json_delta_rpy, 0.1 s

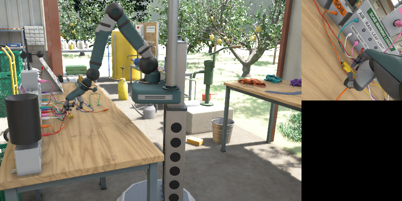R 480 99 35, 6 -13 -99, 92 39 0, 11, tips 17 29 106, 18 65 108, 6 44 74. Base. Camera 65 1558 482, -1 -97 -25, -100 1 1

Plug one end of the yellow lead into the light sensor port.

{"arm": {"position": {"x": 4.9, "y": -4.3, "z": -1.4}, "rotation": {"roll": 0.0, "pitch": 0.0, "yaw": -0.7}, "grip": 0.05, "index": {"index_x": -0.8, "index_y": -0.9, "index_z": 0.0}}}
